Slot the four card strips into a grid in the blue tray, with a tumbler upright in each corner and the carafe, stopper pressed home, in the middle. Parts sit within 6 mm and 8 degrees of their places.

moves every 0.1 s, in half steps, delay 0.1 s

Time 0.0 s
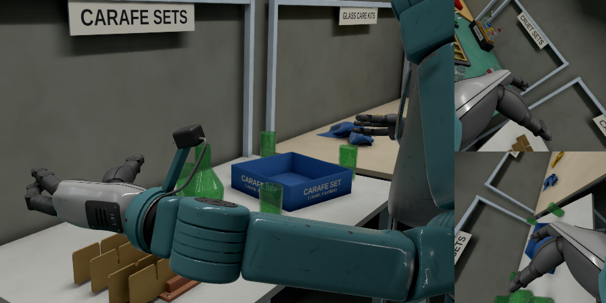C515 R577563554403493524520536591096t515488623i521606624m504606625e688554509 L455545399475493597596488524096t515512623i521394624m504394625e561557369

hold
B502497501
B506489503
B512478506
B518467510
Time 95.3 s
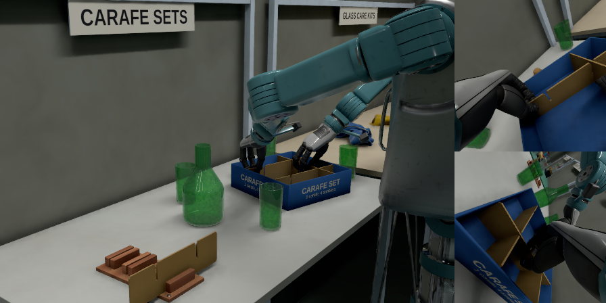C515 R557611620472592528420494440015t514531624i521562625m504562625e642523642 L519610610508598517561509421000t515461624i520448625m504448625e521541514

hold
Lt501495499i500504499m500502500
Lt500501500i500501500m500500501
Li500499500m500499500
Lt500501499i500498499m500498499
Lt500501499i500497499m500497499
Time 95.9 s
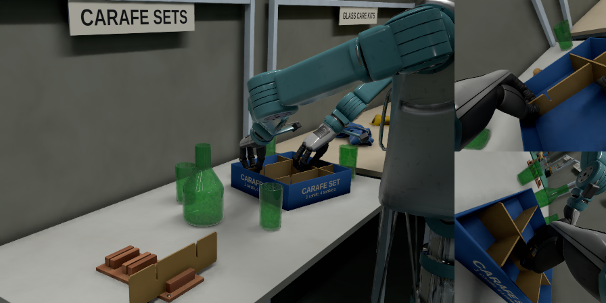C515 R557611620472592528420494440015t514531624i521562625m504562625e642523642 L519610610508598517560509421002t515463624i520447625m504447625e521541514

Lt500503500i500497500m500497500
Lt500506500i500493500m500493500
Lt500504501i500493501
Lm500495500
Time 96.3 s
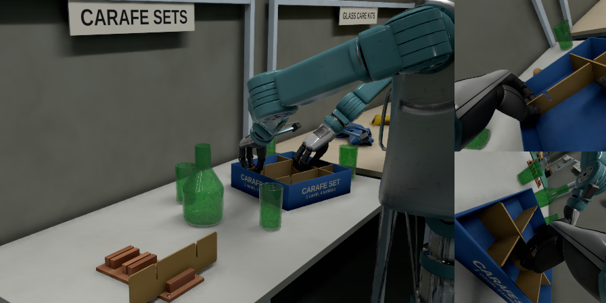C515 R557611620472592528420494440015t514531624i521562625m504562625e642523642 L519610610508598517560509421010t515467624i520442625m504442625e521541514

hold
L500490500i501499500
L500474500
L500464500
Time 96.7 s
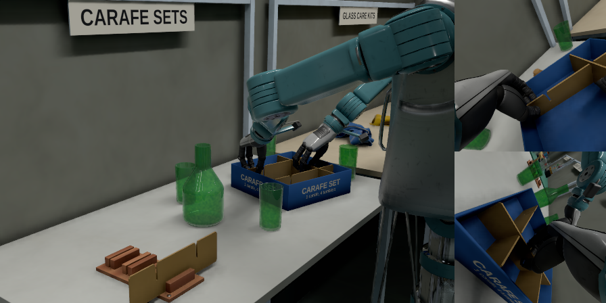C515 R557611620472592528420494440015t514531624i521562625m504562625e642523642 L519608610508598517560509421015t515468624i521438625m504438625e521541513

L500464500
L500472500
hold
hold
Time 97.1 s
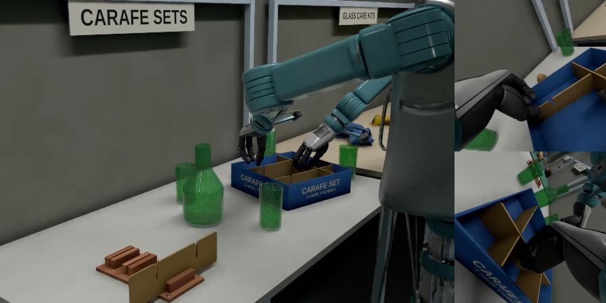C515 R557611620472592528420494440015t514531624i521562625m504562625e642523642 L519602610508598517560509421015t515468624i521438625m504438625e518537512

hold
L509490487
L521480470
L538484445500498500500e473496459
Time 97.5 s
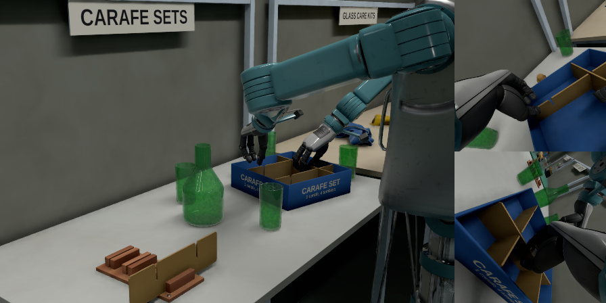C515 R557611620472592527420494440015t514531624i521562625m504562625e642523642 L520600608508598517560509421015t515468624i521438625m504438625e518537512

L554492425e473502449
L561496415500498500500e476510446
L560500419e484514450
L541514442500498498500e494518468
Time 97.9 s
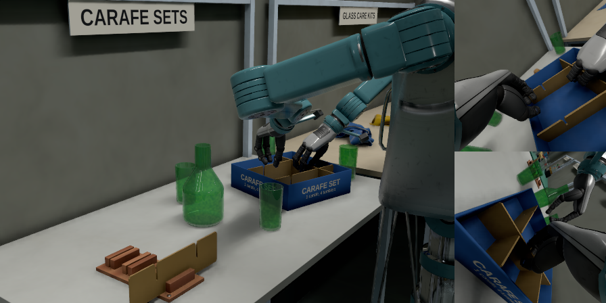C515 R557611620472592527420494440015t514531624i521562625m504562625e642523642 L531598593508598518561510422015t515468624i521438625m504438625e512537501

L521524470
L510522489
L503508497498500500500
L500502500
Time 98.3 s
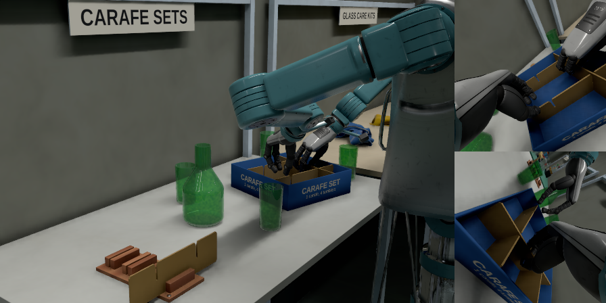C515 R557611620472592528420494440015t514531624i521562625m504562625e642523642 L536602587508598518562509422015t515468624i521438625m504438625e512541497

hold
L500502500
L500512500
L498522499
L498526499
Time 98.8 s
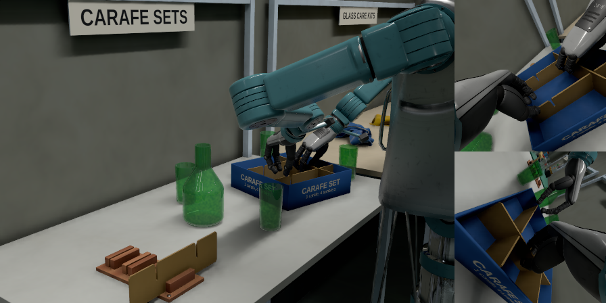C515 R557611620472592528420494440015t514531624i521562625m504562625e642523642 L536604587508598518562509422015t515468624i521438625m504438625e512542496

L498526500
L500524502
L500520500
L500512500
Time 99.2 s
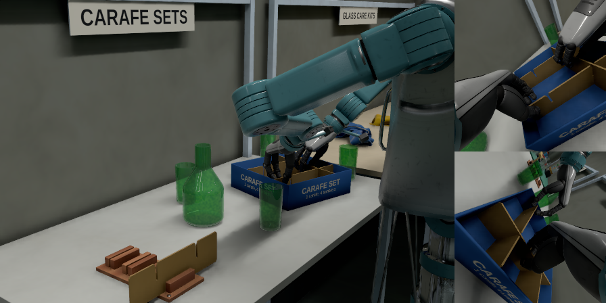C515 R557611620472592528420494440015t514531624i521562625m504562625e642523642 L536608587508598517562509422015t515468624i521438625m504438625e514544496

hold
hold
hold
Lt500495500i500505500m500504500
hold
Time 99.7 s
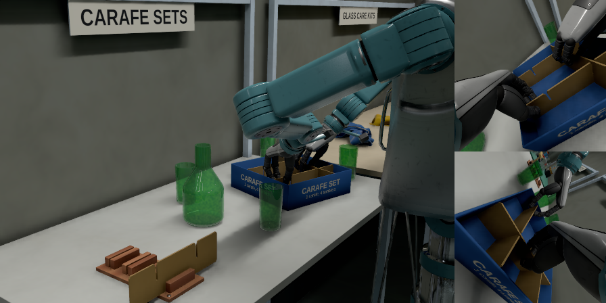C515 R557611620472592528420494440015t514531624i521562625m504562625e642523642 L535610587508598518562509422015t515468624i521438625m504438625e514545496

Li500505500m500504500
Lt500495500i500506500m500505500
Lt500496500i500505500
Lt500496500i500506500m500505500
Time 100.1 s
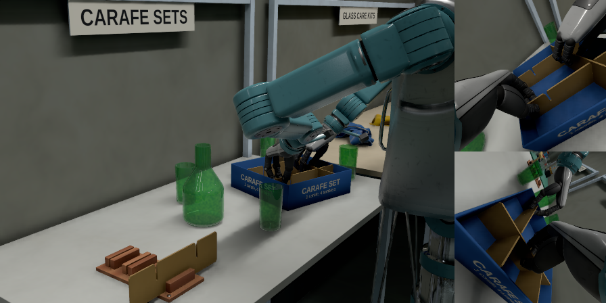C515 R557611620472592528420494440015t514531624i521562625m504562625e642523642 L536610587508598518562509422003t515462624i522445626m504444625e514545496

Lt500499500i500502500m500505500
Lt501496498i499504498m500501499
Lt501491497i499506497m500501499
Lt502486495i499507497m500501498
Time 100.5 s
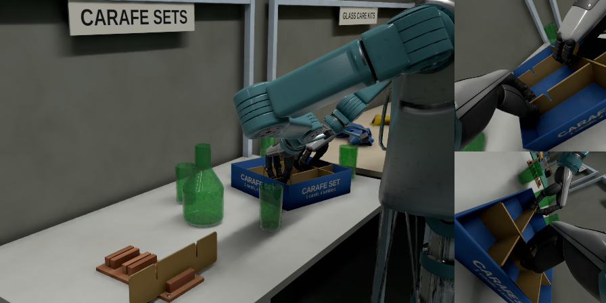C515 R557611620472592528420494440015t514531624i521562625m504562625e642523642 L535610587508598518562509422000t515462625i521447626m504447625e514545496

L500500500500502498500t501488496
L499500502500504498500t501488496i499508497m501503498
L497500505500504500500
L497500505500504500500
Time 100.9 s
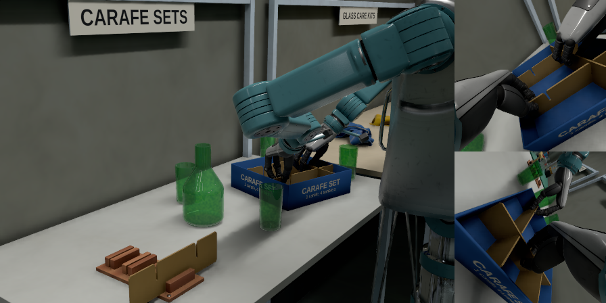C515 R557611620472592528420494440015t514531624i521562625m504562625e642523642 L535610587509598517561508421000t515460624i521447626m504446625e514545496

L499500504500504500500
hold
hold
Lt501492497i500506497m500502499
Lt500497499i500502499m500501500
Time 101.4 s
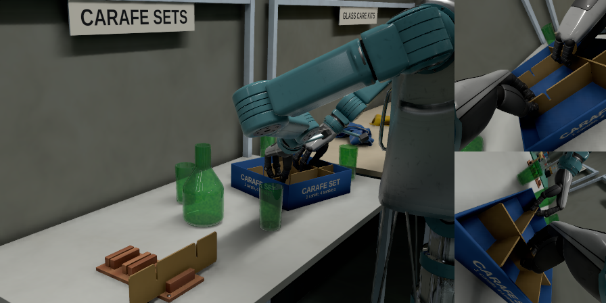C515 R557611620472592528420494440015t514531624i521562625m504562625e642523642 L535610588509598517559508420000t515460624i521447626m505446625e514545497

Lt500501500i500499500m500499500
Lt500501500i500499500m500498500
Lt500502500i500498500m500498500
Lt500502500i500498500m500497500
Lt500506500i500493500m500494500
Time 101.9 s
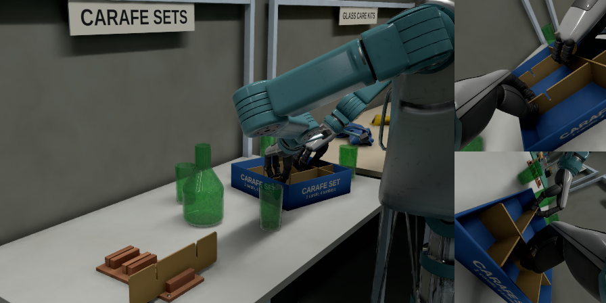C515 R557611620472592528420494440015t514531624i521562625m504562625e642523642 L535610588509598517559508420002t515462624i521445626m505444625e514545497

Lm500495500
hold
Lt501502500
L500496500
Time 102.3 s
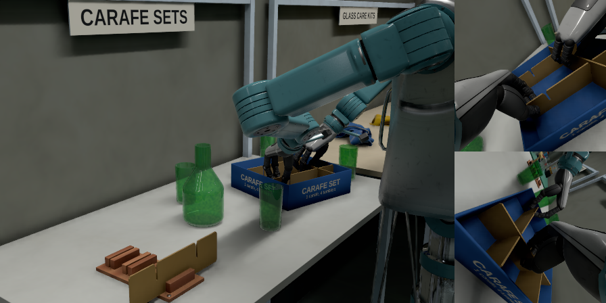C515 R557611620472592528420494440015t514531624i521562625m504562625e642523642 L535610588509598517559508420014t514467624i521439626m505439625e514545497

L500482500
L498468500e488478503
L498464500e488474503
L500468500
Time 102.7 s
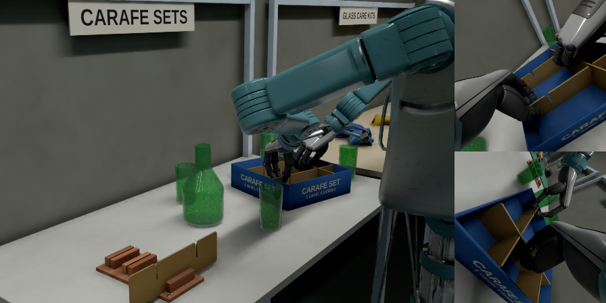C515 R557611620472592528420494440015t514531624i521562625m504562625e642523642 L535605588509598517559509420015t515468624i521438626m505439625e512541497

L500480500
hold
hold
L500500500
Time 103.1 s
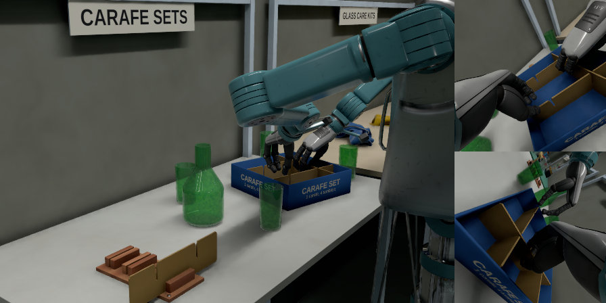C515 R557611620472592528420494440015t514531624i521562625m504562625e642523642 L535602588509598517559508420015t515468624i521438626m505439625e511540497

R500498500 L500496500i500501500m500499500
R500490500495504497500 L500478500498498500500t500496499i500503499m499500500
R499480502487508497500 L499460496497498503500t500499500i500501500
R496468501478514495500 L490446478493496506500t500497499i500502499m500501500
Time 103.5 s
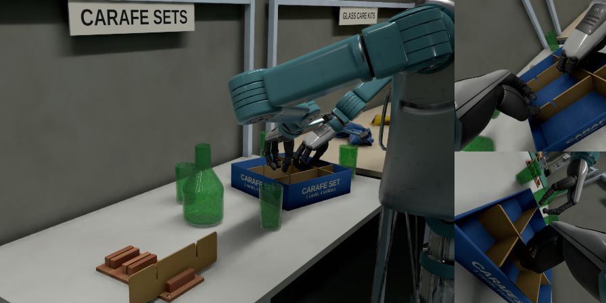C515 R557609620474593524419492442015t514531624i521562625m504562625e641521643 L535598588508598516560508420012t515466624i521440625m504438625e511538497

R496464501471518493500 L476444454492494508500t500494499i500504499m500502500e476458477
R489460497469518491500 L462466431492492508500t500501500i500499500m500501500e472464453
R482462494469518491500 L454492415492492508500t500503501i500498501e475478432
R476466487469520491500 L453504409491494506500e480486420
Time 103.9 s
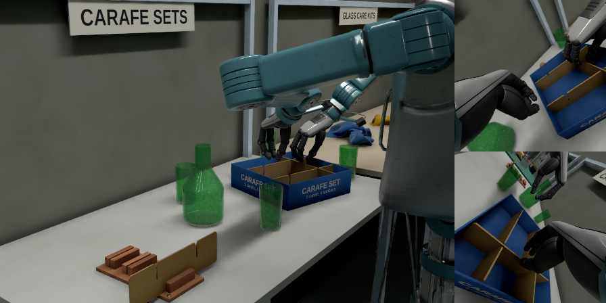C515 R556602619481598509412487454015t514531624i521562625m504562625e638513643 L529590577502599511563507423008t515464623i521441625m504440625e507532492

R473472484467520492500 L453508409491496506500t500502501e484486417
R471474482468520494500 L451508409492494508500e490486416
R469472483469520493500 L451506409492494508500e493484415
R470472481469520491500 L452506407492494508500e500482416
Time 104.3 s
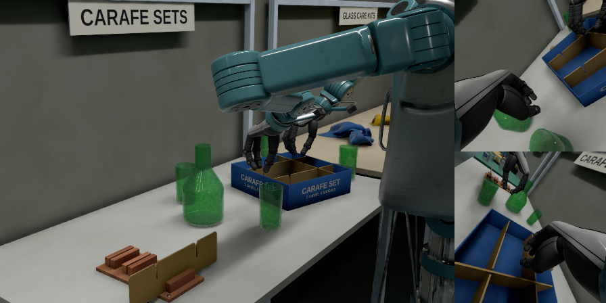C515 R550596615486598488406483472015t514531624i521562625m504562625e630504641 L519591557497600506566506425013t515467624i521439626m504440625e503529474

R470474481467518492500 L452508407491494506500
R471474482468518494500e477490489 L451506409491494506500
R473476482468520494500e486502495 L451508409490494509500
R472476480467520492500e484500494 L453506409492494508500
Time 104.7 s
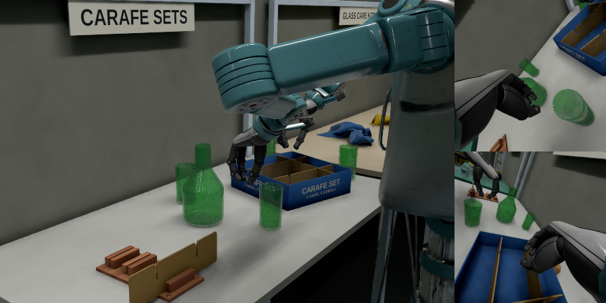C515 R544590610489594466402484489015t514531624i521562625m504562625e622498637 L508593536491600499569506428013t515467625i521439626m504440625e505525455

R470476481467520492500 L452506407492494508500
R470474481469520491500 L450508407492494508500
R470474481469520493500e488504495 L451508409492494508500
R470476481468520494500e496514501 L451506409491492506500
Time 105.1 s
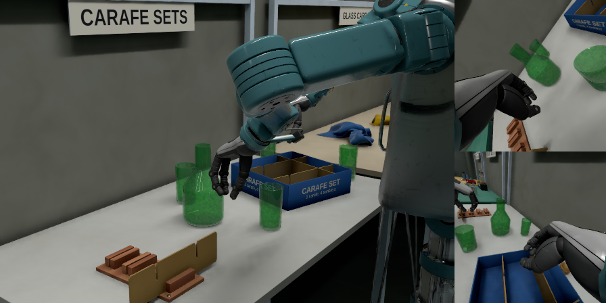C515 R538584605488584447401490507015t514531624i521562625m504562625e618497636 L498594516485599493571506430013t515467625i521439626m504440625e511521437

R473478482468520494500e503516503 L451506409491492506500
R472478480467520492500e500514502 L451508409492494508500
R472474480467520492500e499518502 L450506407492494508500
R474476480467520492500 L452506407492494508500
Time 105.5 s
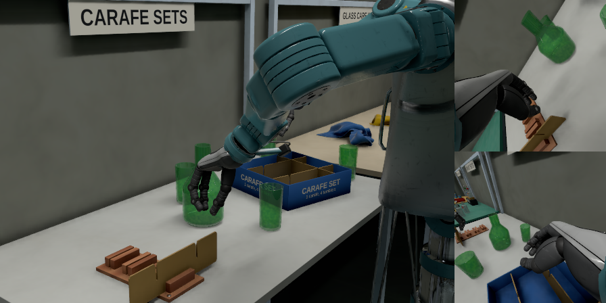C515 R531578599483568429403501524015t514531624i521562625m504562625e617501636 L486596494480597485575505434013t515467625i521439626m504440625e522516420

R473476482469520493500 L453506409492494508500
R472478480469520493500 L454508413492494508500
R474478478468520494500 L458510422493494506500
R474478480469518493500 L473518449495496505500
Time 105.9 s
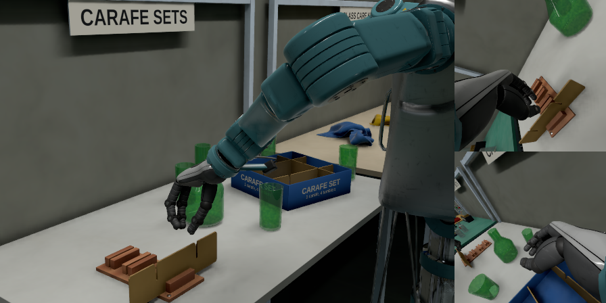C515 R526573595476554419407512535015t514531624i521562625m504562625e616502635 L477597477476595480577506436013t515467625i521439626m504440625e529514414

R477480481471516493500 L486526477497496505500
R482488484478514495500 L494520493497498503500
R491496488485510498500 L500508498
R496498493491504498500
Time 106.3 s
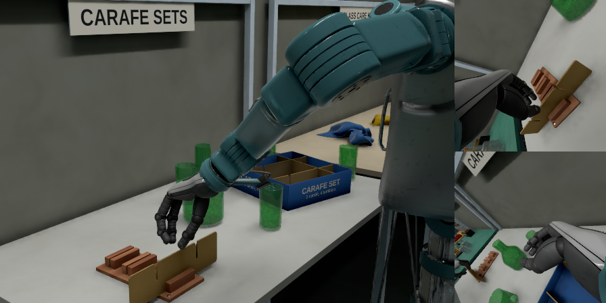C515 R521569591469539413412524542015t514531624i521562625m504562625e615505635 L474601472474594477578506438013t515467625i521439626m504440625e530514413

hold
hold
hold
L498516500
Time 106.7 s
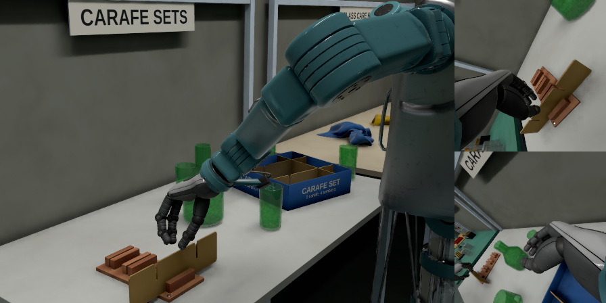C515 R521569590468537413413525542015t514531624i521562625m504562625e615506635 L475601471474594477578506438013t515467625i521439626m504440625e530514413

L498532500
L500538500
L500532500
L500518500
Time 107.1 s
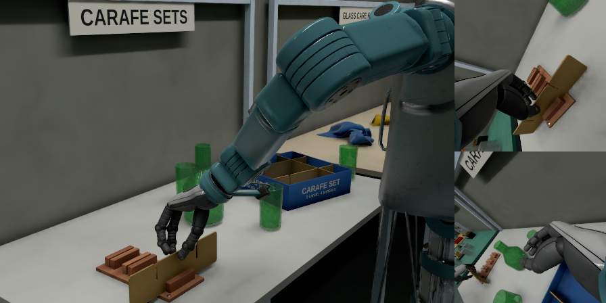C515 R521569590468537413413525542015t514531624i521562625m504562625e615506635 L474607471474594477578506438013t515467625i521439626m504440625e527515415

hold
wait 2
Lt500494500i500506500m500504501
hold
Li500506500m500505500
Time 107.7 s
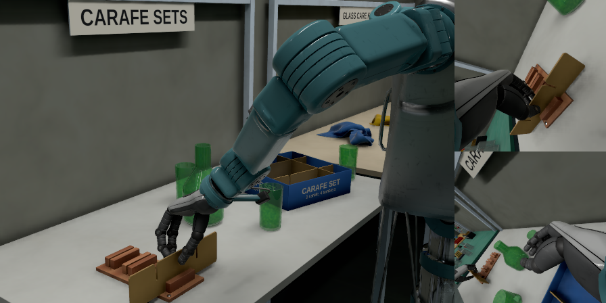C515 R521569590468537413413525542015t514531624i521562625m504562625e615506635 L474609471474594477578506438011t515466625i521440626m504440625e526516416

Lt500495500i500507500m500506500
L500490502t500495500m500506500
L500470502t500497498i500503498m500501499
L505450511505498497500t501492497i499504497m500501498
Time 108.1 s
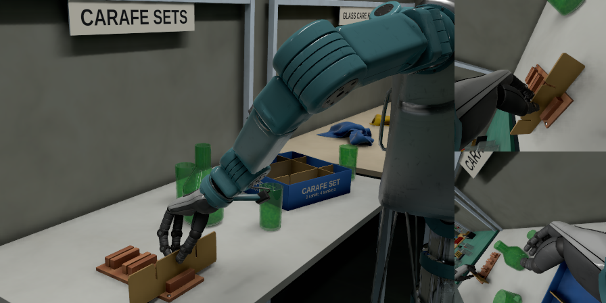C515 R521569590468537413413525542015t514531624i521562625m504562625e615506635 L475608472474594477578506438000t515462625i522446627m504446626e526516416

L514442534514494490500t501487494i499506496m501502497
L519446553523492484500
L525460566526492479500t501489496i499508497
L526472572528490479500m500504499
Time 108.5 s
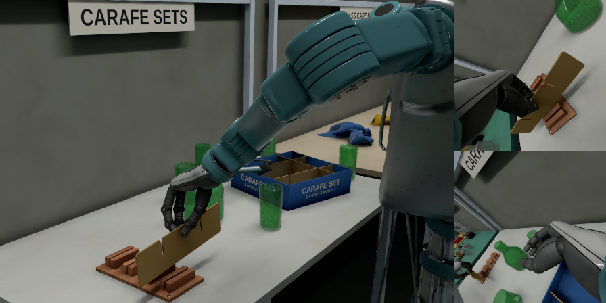C515 R521569590468537413413525542015t514531624i521562625m504562625e615506635 L477597478481597485581507441000t515459624i521446625m504446625e530513413

L528478573530490478500
L528476571530490478500
L526476572530490478500
L526476572527492477500
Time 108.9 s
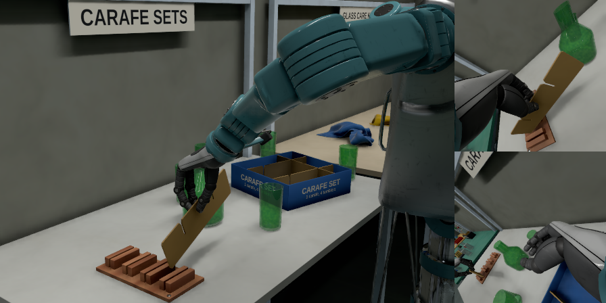C515 R521569590468537413413525542015t514531624i521562625m504562625e615506635 L484591496499600508586505450000t515460624i521447625m504446625e526514417

L528476571527492477500
L528478571530490478500
L528478571530490478500e477500522
L528480571530490478500
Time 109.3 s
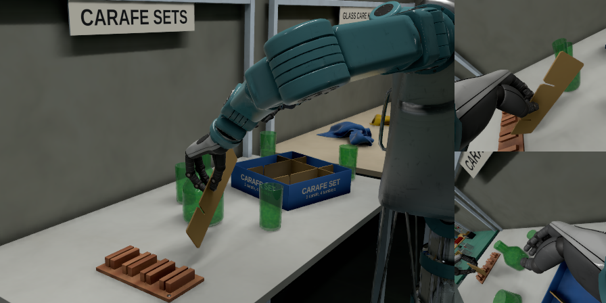C515 R521569590468537413413525542015t514531624i521562625m504562625e615506635 L490586511512596526589501455000t515460624i521447625m504446625e522515420

L528478571530490478500
L530480571530490478500
L528478571528490479500
L528480571528490479500
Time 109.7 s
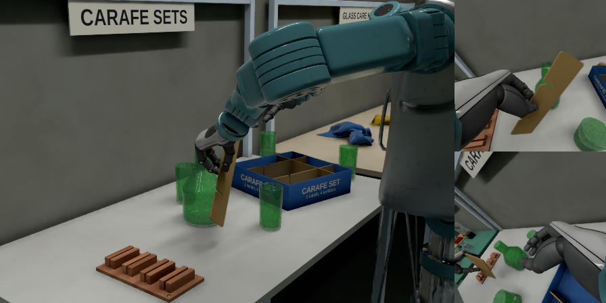C515 R521569590468537413413525542015t514531624i521562625m504562625e615506635 L496581527524585547592496462000t515460624i521447625m504446625e517516426

L528480571530490478500
L528480573530490478500
L530480573530490478500
L530480573530490478500e482530544
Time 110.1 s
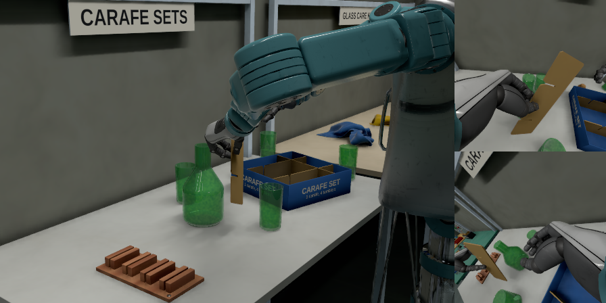C515 R521569590468537413413525542015t514531624i521562625m504562625e615506635 L502576543532568566594488467000t515460624i521447625m504446625e512521434

L530480571529490476500
L528482571528490479500
L527484567526490479500
L525486558522492482500
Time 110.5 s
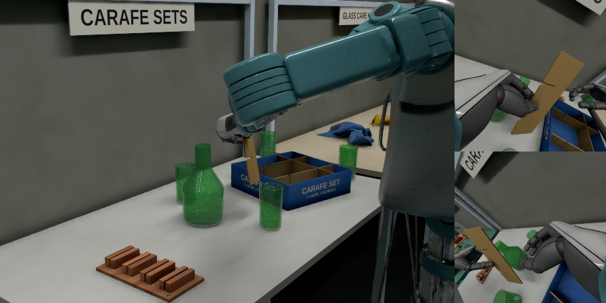C515 R521569590468537413413525542015t514531624i521562625m504562625e615506635 L509571560536547580593480470000t515460624i521447625m504446625e509529443

L516490541517494487500
L510496524511496493500e508534515
L504498509e507520504
hold
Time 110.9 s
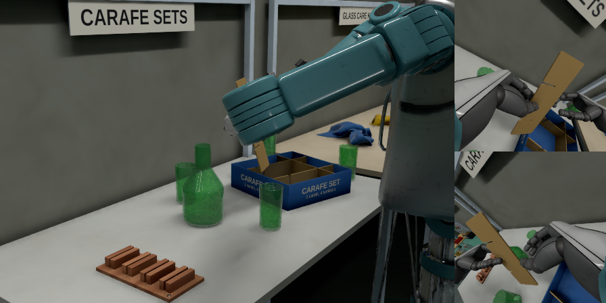C515 R521569590468537413413525542015t514531624i521562625m504562625e615506635 L513569569536533587592474471000t515460624i521447625m504446625e510538450

Li500507498m500504498
hold
R499498494502502500500
R493494481506502499500
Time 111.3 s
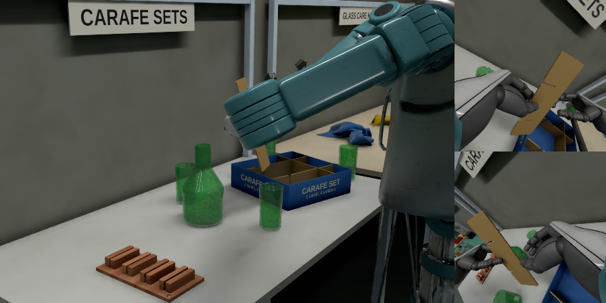C515 R521569590468537413413525542015t514531624i521562625m504562625e615506635 L513569569536533587592475471000t515460624i521447626m504446625e510538450

R489494472506502499500
R486496468 L500500500
R489500472
R490500476
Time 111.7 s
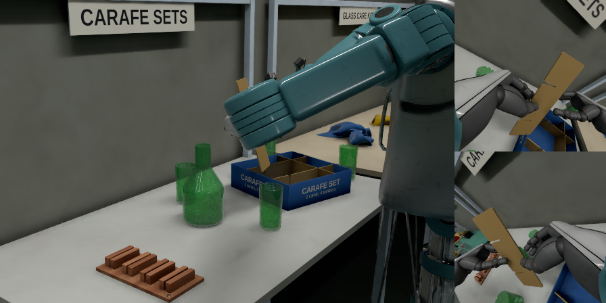C515 R518568585468540414414524544015t514531624i521562625m504562625e615510635 L513569569536533587592475471000t515460624i521447626m504446625e510538450

R494500483
hold
hold
hold
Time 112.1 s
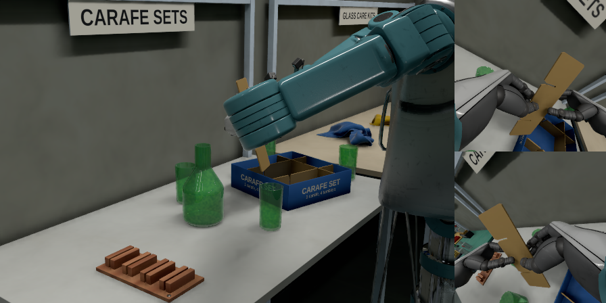C515 R517568582468540414414524544015t514531624i521562625m504562625e614512635 L513569569536533587592475471000t515460624i521447626m504446625e510538450

Rt501504500i500496500m500496500
hold
Ri500496500m500496500
Rt500503500i500495500m500496500
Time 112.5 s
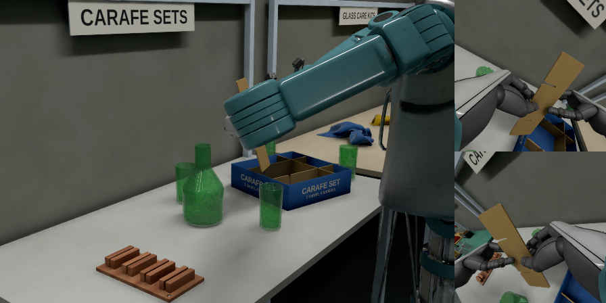C515 R517568582467540414414524544008t515535624i521558625m504558625e614512635 L513569569536533587592475471000t515460624i521447626m504446625e510538450

Ri500495500m500496500
Rt500503500i500495500m500496500
Ri500495500m500496501
Rt500503501m500496501
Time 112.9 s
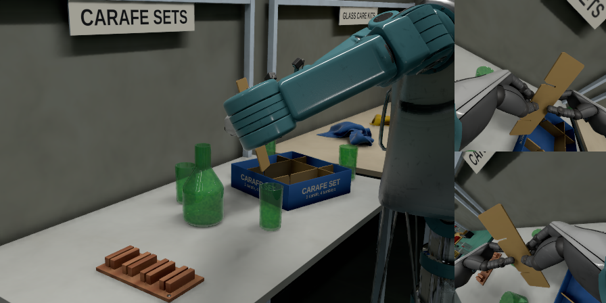C515 R517568582467540414414525544001t515537624i521553626m504554625e614512635 L513569569536533587592475471000t515460624i521447626m504446625e510538450

Rt500503499i499497498m500499499
Rt502515494i499490495m500497497
Rt503525488i498484492m501494495
Rt503527487i498482491m501492495
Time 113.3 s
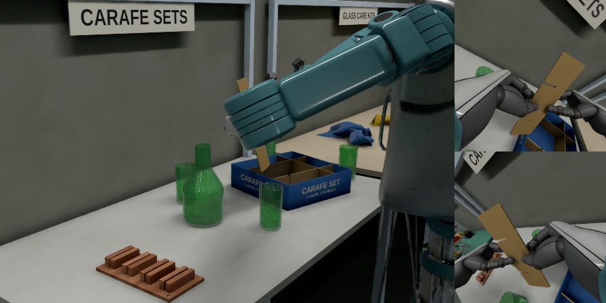C515 R517568582467540414414525544000t515539624i521552625m504553625e614512635 L513569570536533587592475471000t515460624i521447626m504446625e510538450

Rm501491496
Ri496482491
hold
hold
Lt501495499i500503499m500502499
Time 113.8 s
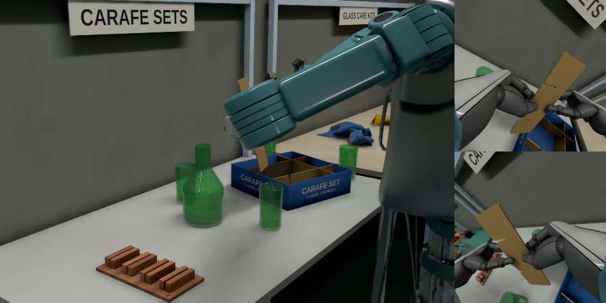C515 R517568582467540414414525544000t516540623i523551625m505553625e614512635 L513568570536533587592475471000t515460624i521447626m504446625e510538450

Lt500499500i500500501m500501500
Lt500501500i500499500m500499500
Lt500501500i500498500m500498500
Lt500502499i500495500m500497499
